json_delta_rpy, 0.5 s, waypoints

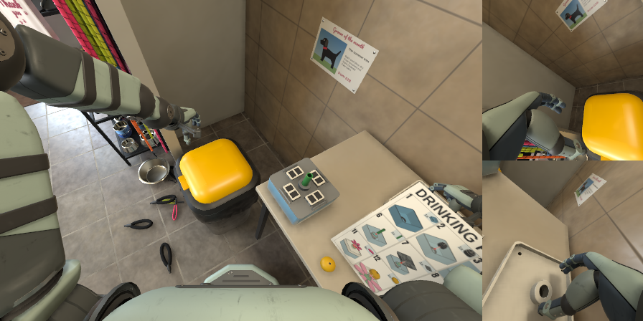R 360 -610 80, 1 0 -100, 100 -1 1, 64, tips 13 1 105, 20 77 105, 6 77 105, -8 34 55. L 548 150 203, 1 0 -100, -98 20 -1, 64, tips 13 -1 105, 20 -78 105, 5 -77 105, -8 -34 56. Base. Head 0 57. Camera 124 -3 700, 54 0 -84, 0 -100 0

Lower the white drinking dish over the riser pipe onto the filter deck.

{"right": {"position": {"x": -3.7, "y": -2.9, "z": -32.7}, "rotation": {"roll": -0.4, "pitch": 0.1, "yaw": 0.0}, "grip": 0.67, "thumb": {"thumb_x": -0.4, "thumb_y": 2.8, "thumb_z": 0.0}, "index": {"index_x": 0.0, "index_y": -3.0, "index_z": 0.0}, "middle": {"middle_x": 0.0, "middle_y": -2.3, "middle_z": 0.0}, "ring": {"ring_x": 0.0, "ring_y": -1.0, "ring_z": 0.0}}, "left": {"position": {"x": -0.2, "y": -0.2, "z": 0.1}, "thumb": {"thumb_x": 0.1, "thumb_y": -0.5, "thumb_z": 0.0}, "index": {"index_x": 0.0, "index_y": -0.5, "index_z": 0.0}, "middle": {"middle_x": 0.0, "middle_y": 0.2, "middle_z": 0.0}, "ring": {"ring_x": 0.0, "ring_y": -0.1, "ring_z": -0.2}}, "head": {"pan": -0.1, "tilt": 0.0}}
